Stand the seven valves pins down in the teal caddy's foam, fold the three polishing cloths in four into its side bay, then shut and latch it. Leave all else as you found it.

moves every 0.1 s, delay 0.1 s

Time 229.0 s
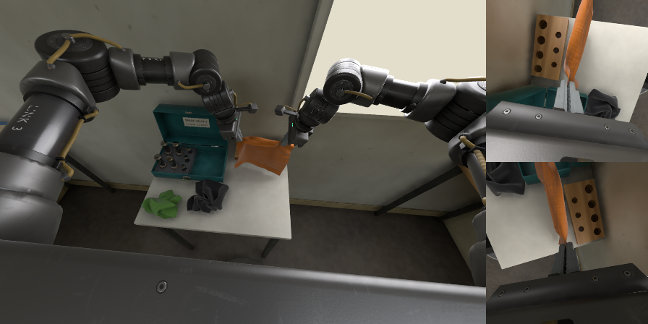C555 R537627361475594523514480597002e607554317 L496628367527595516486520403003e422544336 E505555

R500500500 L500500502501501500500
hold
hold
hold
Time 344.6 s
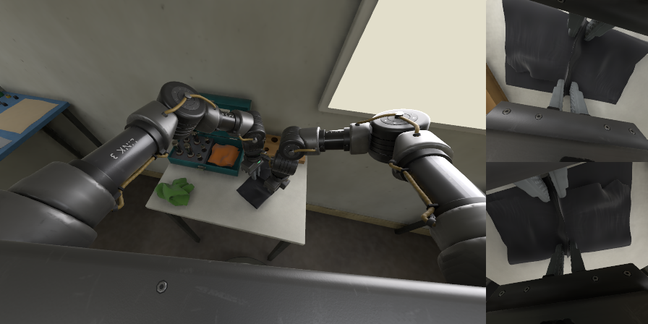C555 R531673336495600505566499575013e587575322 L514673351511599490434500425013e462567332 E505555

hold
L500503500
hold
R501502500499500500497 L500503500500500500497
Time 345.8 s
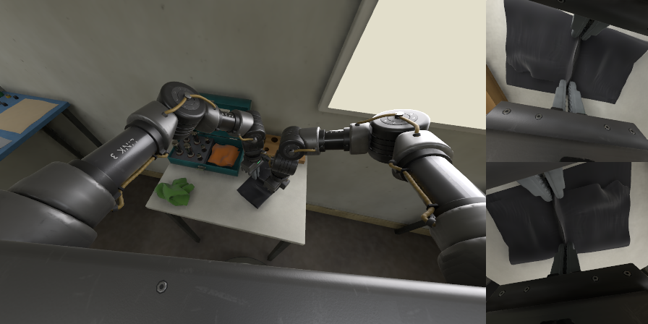C555 R531673336495600505566500575003e587575322 L514672351511599489434499425006e463567332 E505555

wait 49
R501498501 L499500500
R500494501 L499496500
R500490501 L499491501500499500490
R499487501501499501500 L499488501
R500485500 L499485500
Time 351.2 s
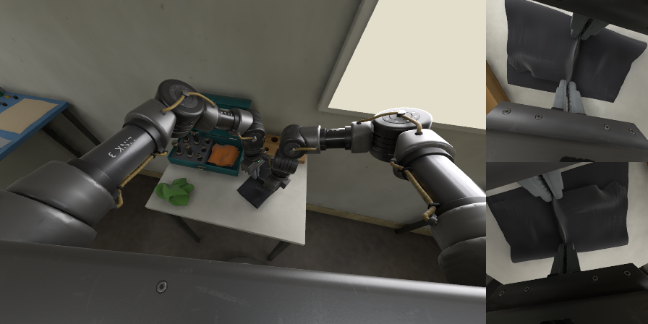C555 R531671335494600505566500575003e587574321 L514671350511599489434499425005e461565332 E505555

R500484500 L499484500501500501500
R499483500 L500483501
R499482502501500501500e504486502 L499483501
R499482501e504485502 L498482501
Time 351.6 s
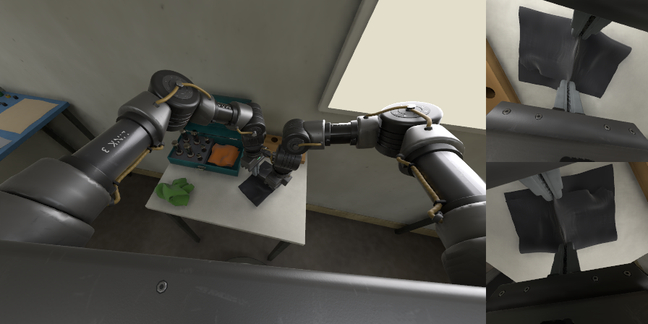C555 R531664336493600506566500575003e589570322 L513665351511599490434500425003e460561333 E505555

R499482501501499501500 L498482501500499500500
R499482501501499501500 L499481501
R499482502501499501500 L499482501500499501500
R498481502502499501500 L497481501501499501500
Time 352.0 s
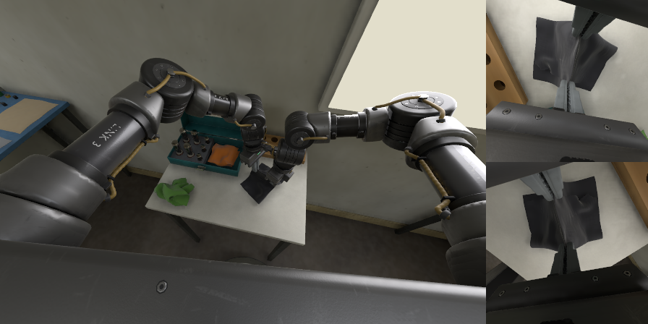C555 R530657336492599508565500576003e591564322 L513657351511599491435500424003e458556334 E505555

R496480503502498501500 L496480502501498500500
R495478505503496501500 L493478503502497500500
R493476507503495501500 L491476504502496500500
R491475509504495502500 L489475505503495500500
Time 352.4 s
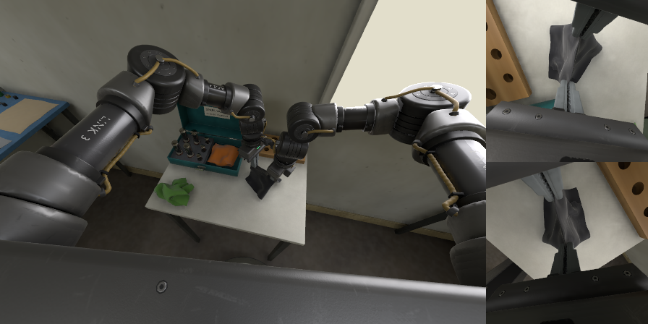C555 R529650338490599510563498578003e592559323 L511650352510599492437501422003e454550335 E505555

R490475510505494502500 L487475506503494500500
R489476511505494502500 L485476507504493501500
R487476512505493502500e495481502 L485476508504493500500
R486479512506493502500 L484479508505493500500
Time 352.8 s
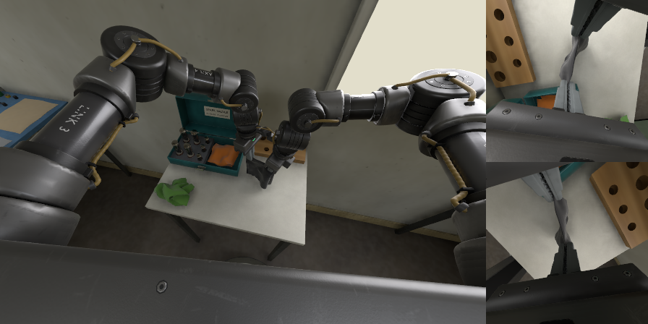C555 R525640342487598515557495582003e591553323 L507640354511599498443504418003e448543336 E505555

R486481513506493502500 L483481509504493500500
R486485514506493501500 L483486509504493500500
R486489515505493501500 L483489510504493500500
R485493516506493501500 L482493511505493500500
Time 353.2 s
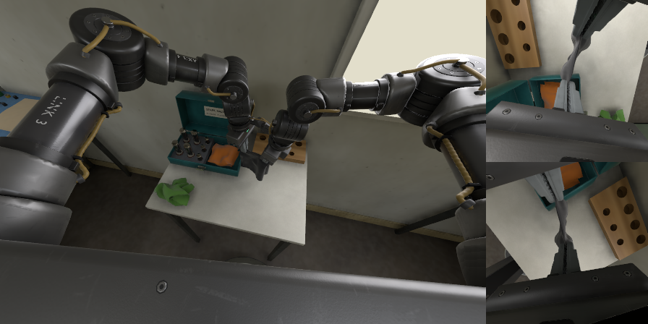C555 R520632347483596521549490587003e589548324 L500632358511599505451509413003e440537336 E505555

R483494518506493501500 L480495513505493500500
R481495521506494501500 L478496516505494499500
R479496523507494501500 L476497518505494499500e480496499
R477497525507493501500 L474497521506494499500e478495498
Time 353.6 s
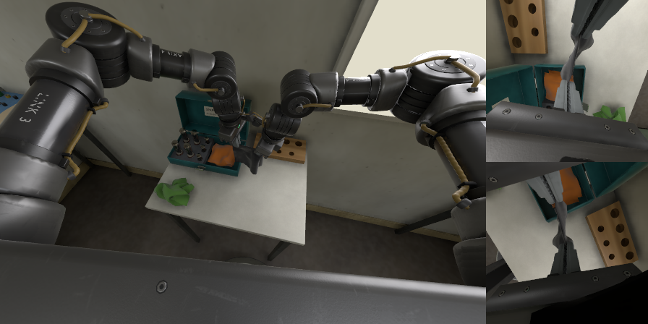C555 R513630354479594526541484590003e585547325 L493630363510599512459515410003e433536336 E505555

R477498525507493501500 L475498522506494499500e479498498
R478498525506494501500 L476498522506494498500e479500498
R478498525506494501500 L476498522505494499500
R480498524506494500500 L477498520505494499500
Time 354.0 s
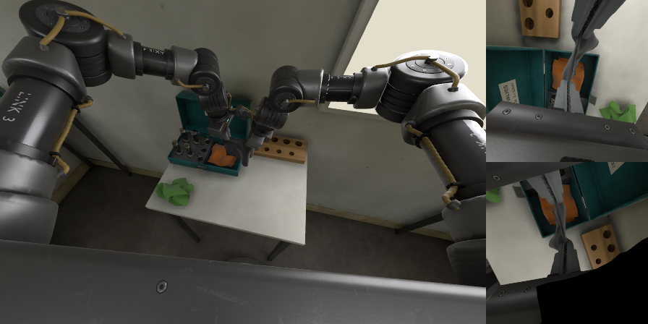C555 R504629363475592532533477591003e578548326 L483629371511597520466523409003e425535335 E505555

R481499522506494500500 L480499519505494499500
R484500521506495500500 L482500517505495499500
R486502519505496500500 L484502516504496499500
R487505518504496500500 L485504515504496499500
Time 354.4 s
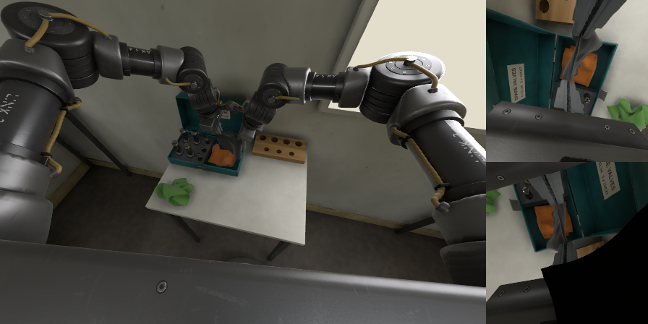C555 R497629372473589537526470592003e571549327 L475629378511596527474529408003e419535334 E505555

R488507517504496500500 L486507514504496499500
R490508514504496500500 L488508512504496499500
R493509512503497500500 L491509510503497499500
R497510509503498499500 L496509508
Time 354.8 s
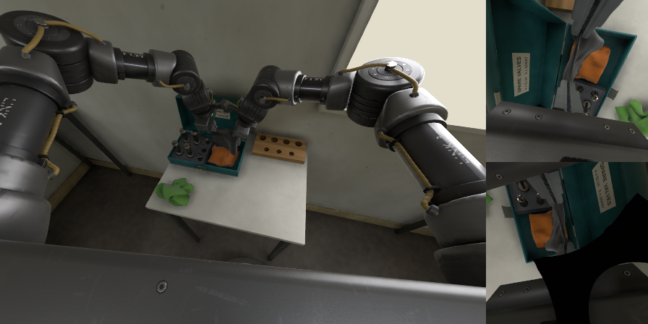C555 R491631379470587540521465591003e566552327 L469631384510594532479534408003e415538334 E505555

R499511507e493504500 L498511507502499500500
R501513506502500499500 L500512506503500500500e502507501
R501513505502500500500 L500513505
R500511504502500500500 L500511504502500499500
